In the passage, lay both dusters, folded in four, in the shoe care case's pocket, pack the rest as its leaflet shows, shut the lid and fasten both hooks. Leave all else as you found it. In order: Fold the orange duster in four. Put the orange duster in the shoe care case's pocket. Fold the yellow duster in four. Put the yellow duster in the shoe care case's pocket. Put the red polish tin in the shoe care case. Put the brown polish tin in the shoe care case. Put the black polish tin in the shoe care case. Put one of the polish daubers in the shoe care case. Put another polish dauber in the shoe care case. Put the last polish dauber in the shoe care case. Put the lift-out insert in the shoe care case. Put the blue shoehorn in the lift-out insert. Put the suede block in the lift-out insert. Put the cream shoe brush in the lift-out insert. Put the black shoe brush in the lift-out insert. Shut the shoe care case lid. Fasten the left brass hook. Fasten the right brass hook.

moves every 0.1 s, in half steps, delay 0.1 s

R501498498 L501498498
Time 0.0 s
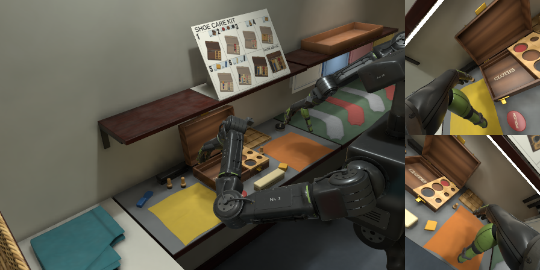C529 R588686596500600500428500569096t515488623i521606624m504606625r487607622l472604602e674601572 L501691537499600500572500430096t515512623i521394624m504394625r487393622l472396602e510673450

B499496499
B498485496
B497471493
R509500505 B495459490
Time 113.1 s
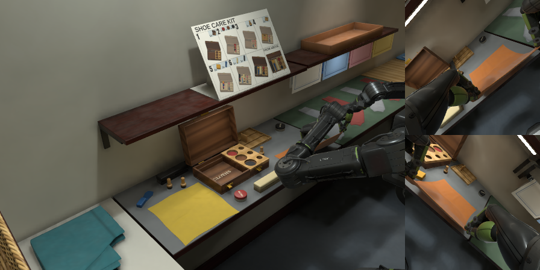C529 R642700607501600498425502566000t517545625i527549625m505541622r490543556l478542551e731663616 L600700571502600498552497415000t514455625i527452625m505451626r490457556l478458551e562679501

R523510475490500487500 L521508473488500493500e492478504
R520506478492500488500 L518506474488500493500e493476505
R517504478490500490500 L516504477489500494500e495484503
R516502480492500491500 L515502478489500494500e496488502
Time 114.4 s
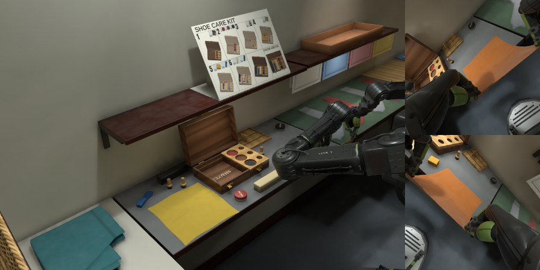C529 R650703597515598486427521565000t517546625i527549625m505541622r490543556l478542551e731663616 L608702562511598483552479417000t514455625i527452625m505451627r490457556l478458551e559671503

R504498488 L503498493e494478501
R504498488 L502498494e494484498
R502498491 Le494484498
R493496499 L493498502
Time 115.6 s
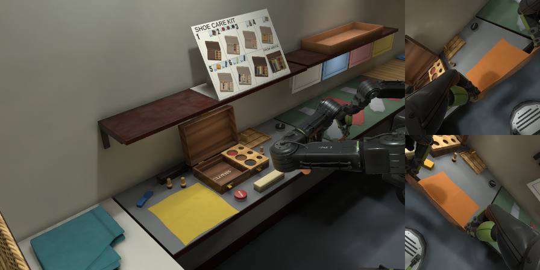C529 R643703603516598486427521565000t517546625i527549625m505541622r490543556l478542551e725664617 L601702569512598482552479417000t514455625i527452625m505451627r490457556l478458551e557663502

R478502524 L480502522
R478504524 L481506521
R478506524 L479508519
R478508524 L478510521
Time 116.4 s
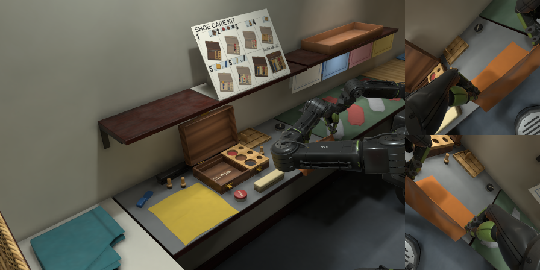C529 R633706615516598485427521565000t517546625i527549625m505541622r490543556l478542551e718666618 L592706580512598482552479417000t514455625i527452625m505451627r490457556l478458551e558664504

R482518519500500497500 L483518517497500498500
R483520517498500496500e479498501 L483520517497500498500
R483520517497500498500e480502499 L483520517496500499500
R482520519497500498500e478506498 L485520516496500499500
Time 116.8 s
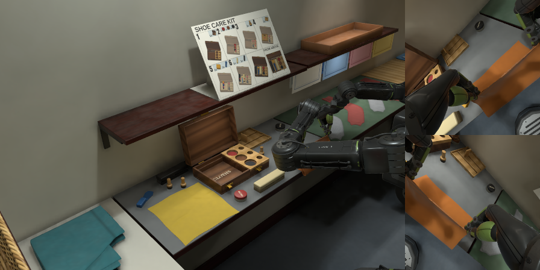C529 R629711620518597484428524565000t517546625i527549625m505541622r490543556l478542551e714666618 L588710585513597480551476417000t514455625i527452625m505451627r490457556l478458551e560665506

R483522517497500495500 L486520514497500498500
R489518514 L487520513497500498500
R490516510497500498500 L490518510497500498500
R494516508497500498500 L493516505497500498500
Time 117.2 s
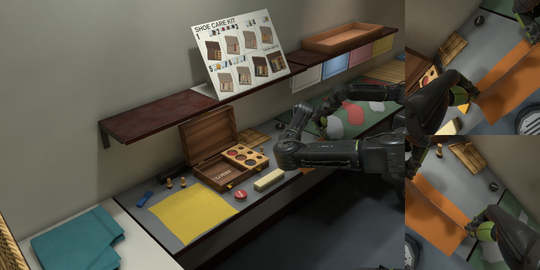C529 R626716624521596482428528564000t517546625i527549625m505541622r490543556l478542551e710668618 L585715588515596476551472418000t514455625i527452625m505451627r490457556l478458551e561667509

R495516506498500496500 L495516503497500498500
R493516505 L496516505497500498500
R493516505500502497500 L496516505497500498500
R496516505497502498500 L495516503
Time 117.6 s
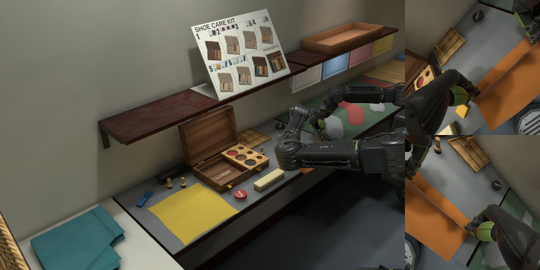C529 R624720626523595479429531563000t517546625i527549625m505541622r490543556l478542551e707669617 L584719590517595474550469419000t514455625i527452625m505450627r490457556l478458551e563668511

R495514503497500498500 L495514503498500499500
R495510503 L496510502497500498500
R498508503500500497500 L497506500
L500502500
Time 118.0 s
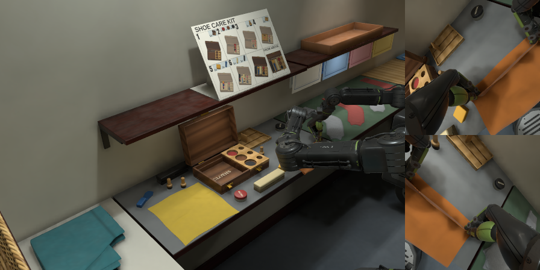C529 R623723627525594477430533563000t517546625i527549625m505541622r490543556l478542551e705670616 L583722591518594471549466420000t514455625i527452625m505450627r490457556l478458551e564670512

hold
L500498497
hold
hold
hold
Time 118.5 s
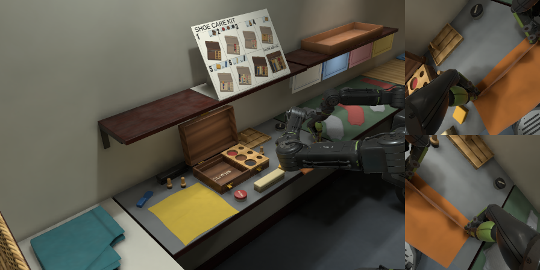C529 R623724627526594477430534563000t517546625i527549625m505541622r490543556l478542551e704670616 L583723591518594471549466420000t514455625i527452625m505450627r490457556l478458551e564670512

Rt500519492i493490496m500498498r500500501 Lt503479491i494509496m500511493r500500501l500500501
Rt499503497i496500499m501510501r500500503l500499501 Lt502495497i497499500m501499497r500502503l501502502
Rt499485500i498513500m501519502r500498507l500499505 Lt501514499i498485500m502485499r500503508l500501504
Rt500480501i499513500m500527504r500498508l501498505 Lt501521500i499481501m501482499r500501505l501501505
Rt498474501i499516499m502528505 Lt499524500i499482499m501482500r500500503l501501503
R500498497t498485500i499511499r500499503l500500502 L501498498t500512500i499491499m500492500r500500502l500500502
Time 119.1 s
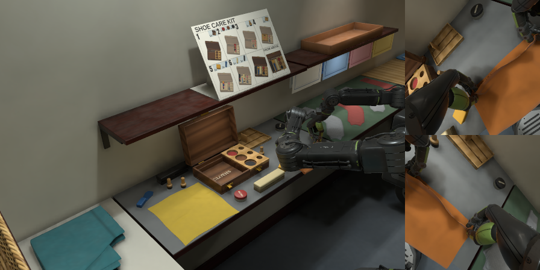C529 R623724627526594477430534563007t517536624i524559626m505557624r490541562l478540555e704670616 L583723591518594471549466420011t516465624i525439626m506438625r490459562l478460555e564670512

Rt499495499m501504500r500500502l500500502 Li499498499l500500502
Rt500501500i500501500m500498500r500500501 Lm500501500r500500502
Rl500500502 Lt500499500r500500502
R500500500i500499500 L500500500l501500501
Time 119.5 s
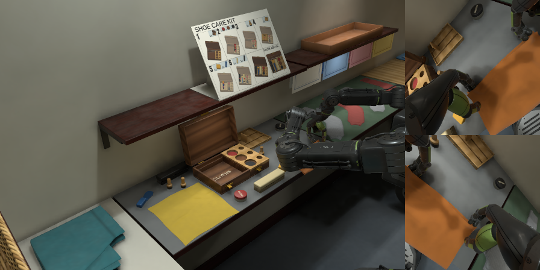C529 R623724627526594477430534563032t515523624i524570625m507571625r490541566l478540558e704671616 L583723591518594471549466420031t515477624i524430625m506430625r490459564l478460558e564670512

Rl500500501
R498500499 L498500499
R497500500 L496500502l500501501
R495498503l501499501 L495500503
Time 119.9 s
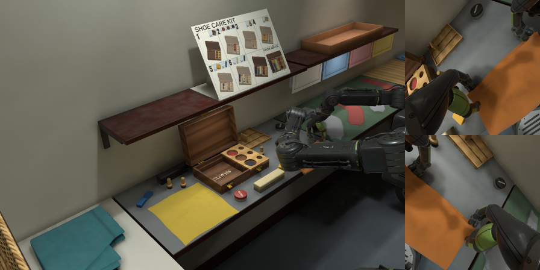C529 R623724627526594477430534563030t515524624i524569625m506569625r490541566l478540559e704671616 L583723592518594471549466420030t515476624i524430625m506431625r490459566l479460559e565670512

R492498507 L494498508
R493498509 L493498509
R493496509 L491498508
R491496508 L492496507
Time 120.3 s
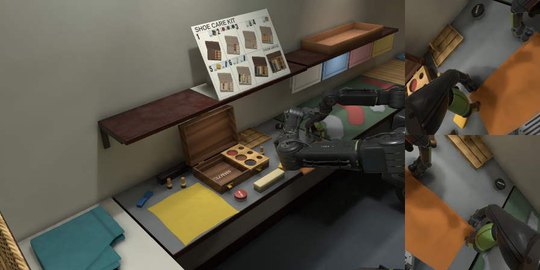C529 R621725629526594477430534563030t515524624i524569625m506569625r490541566l479539560e702671616 L581724594518594471549466420030t515476624i524430625m506431625r490459566l478461559e565670514

R491496508 L492496507
R491496508 L491498508
R491496508 L493498509
R491498508 L493496509
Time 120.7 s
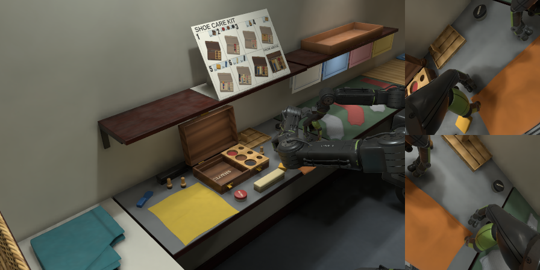C529 R619724632526594477430534563030t515524624i524569625m506569625r490541566l479539560e700670616 L579724596518594471549466420030t515476624i524430625m506431625r490459566l478461560e566669515

R492494507 L492494507
R495488506 L493490505
R496480505 L496480505
R496468502 L498468503
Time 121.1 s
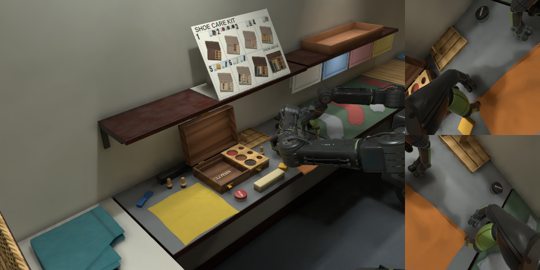C529 R617724634526594477430535563030t515524624i524569625m506569625r490541566l479539560e698670616 L577723598518594471549466420030t515476624i524430625m506431625r490459566l478461560e567669517

R497460500 L497462500
R500460500 L498460499
R500466500 L498464499
R498472499 L498472499
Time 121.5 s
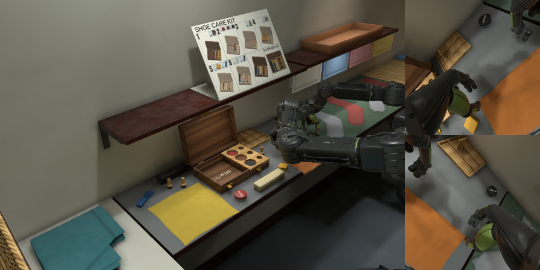C529 R617716634526594477430534563030t515524624i524569625m506569625r490541566l479539560e697667616 L577715599518594471549466420030t515476624i524430625m506431625r490459566l478461560e567665518

R498482499 L500482500
hold
R501496498
hold
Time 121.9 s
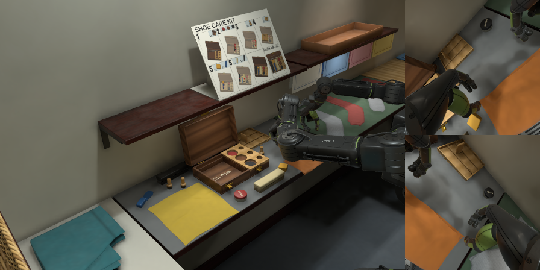C529 R616713635526594477430534563030t515524624i524569625m506569625r490541566l479539560e696665617 L576712599518594471549466420030t515476624i524430625m506431625r490459566l478461560e567663518

hold
R501498496500496503500 L507496495503500502500t500511500i500489500m500489500
R501496496502490504500 L512494492508502506500
R504494495503482505500e510498503 L523492487515504510500i500492500
R505492494505476507500 L532490485524506512500
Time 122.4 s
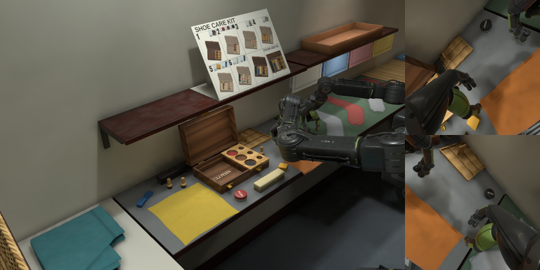C529 R616713634525594478428533560030t515524624i524569625m506569625r490541566l479539560e697665617 L578711599516595474550469419046t515483624i524422625m506422625r490459566l478461560e566664517

R505492494505474509500 L537488483527508514500
R506492492504472511500 L539488480529508515500
R506492492505470509500 L541490481529508515500
R505494494505472509500 L539490483527506514500
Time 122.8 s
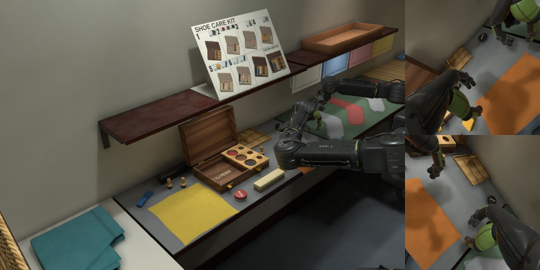C529 R617711634522597487415526546030t515524624i524569625m506569625r490541566l479539560e702665618 L585710596505600493547491412052t515487624i524420625m506420625r490459566l478461560e561667509

R503494493504472511500 L541492484527506514500
R506494492503470510500 L541494484527508514500e497516482
R507496491501470508500 L546498488524508512500e500516490
R507500491501470508500 L546504493522508510500
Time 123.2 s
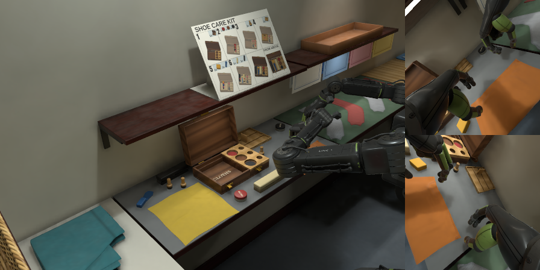C529 R618710633517598494405518526030t515524624i524569625m506569625r490541566l479539560e707667618 L593708593494599514542515411052t515487624i524420625m506420625r490459566l478461560e560671504

R507502491501468508500 L551508497522508507500
R507500491501468508500 L552508498522508507500
R509502492498468509500e513502500 L551510497521508509500
R507502491498468509500 L550510499521508509500
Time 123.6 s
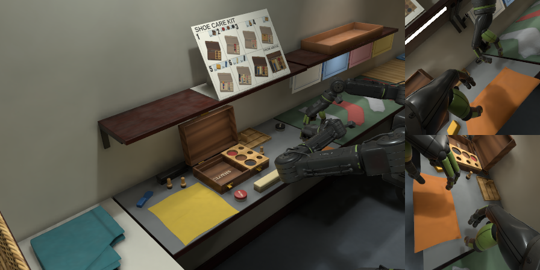C529 R619711632512599499401512503030t515524624i524569625m506569625r490541566l479539560e711668617 L604709594489594531535533412052t515487624i524420625m506420625r490459566l478461560e563677504

R507500491499468507500 L550510499522508507500
R509500489499468507500 L550510499522508507500
R509502489498468509500 L551510497521508506500e523528506
R507504491498470509500 L550512499521508506500e524526509
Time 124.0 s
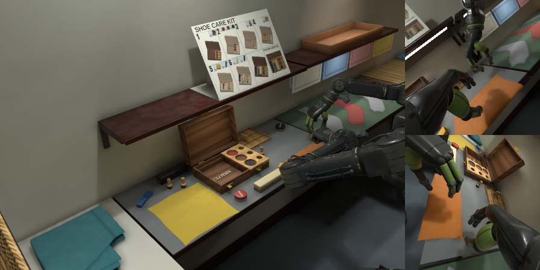C529 R621712630506600500403505478030t515524624i524569625m506569625r490541566l479539560e713669617 L615712594485587547527549417052t515487624i524420625m506420625r490459566l478461560e567685505

R506504492499470507500 L547514505519506508500
R506508489501472506500 L545518508516506505500
R505510491500476503500 L542522515515504504500
R503512493499478502500 L538528520512500504500
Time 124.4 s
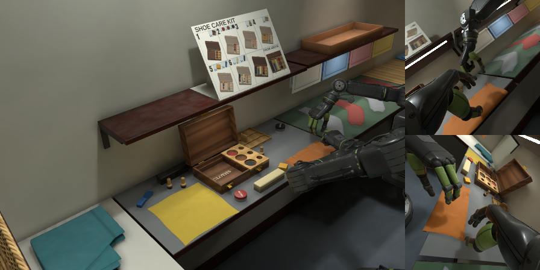C529 R622713628499600500410500456030t515524624i524569625m506569625r490541566l479539560e713671617 L626715596484579559521561424052t515487624i524420625m506420625r490459566l478461560e574691507

R502512494499480502500 L538528523509500502500e539522521
R503514493499482502500 L537528524509500502500e538518523
R503514493499482502500 L532526523509500502500e536518519
R503514493500484500500 L528524520507500501500e533516516
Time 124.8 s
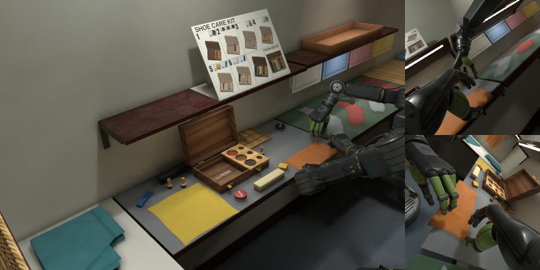C529 R623717627498600499418498443030t515524624i524569625m506569625r490541566l479539560e710673616 L634721602482574565519568429052t515487624i524420625m506420625r490459566l478461560e582697512

R501510496500490500500 L516516518506500502500
R501510496500494500500 L506512515
R500508497 L500510513
R500508497 L497506513
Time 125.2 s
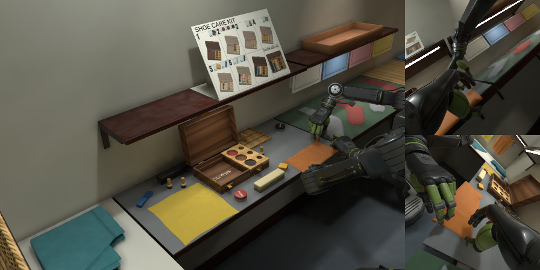C529 R624720626498600498423497436030t515524624i524569625m506569625r490541566l479539560e708674615 L638726607481571568518571431052t515487624i524420625m506420625r490459566l478461560e588699515

R500508497 L494504511
R500506497 L494504511
R500504497 L497502507
R500502497 L498500503
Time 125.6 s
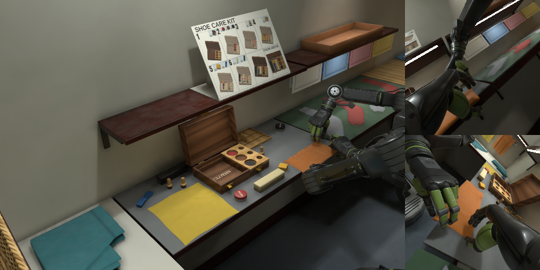C529 R624722626498600498424497436030t515524624i524569625m506569625r490541566l479539560e708675615 L637728610482571568518570431052t515487624i524420625m506420625r490459566l478461560e589699515

hold
L498498499
hold
hold
R500502497 L498500499
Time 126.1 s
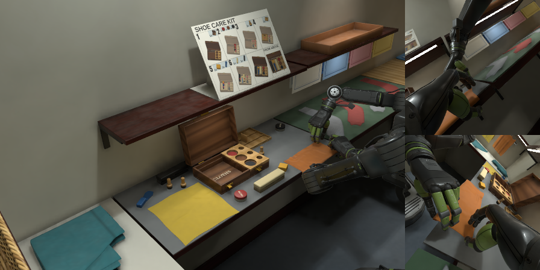C529 R624723626498600498423497436030t515524624i524569625m506569625r490541566l479539560e708675615 L637728610482571568518571431052t515487624i524420625m506420625r490459566l478461560e589699516

R500508497
R500512497 L498502503
R501512498 L496502505
R501510498 L493500505
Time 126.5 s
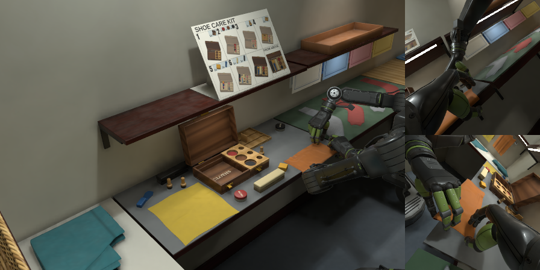C529 R624725626498600498424497436030t515524624i524569625m506569625r490541566l479539560e708676615 L636729611482571568518571431052t515487624i524420625m506420625r490459566l478461560e589699516

R498506499 L493498505
R498504499 L493496505
R500502497 L496496502
hold
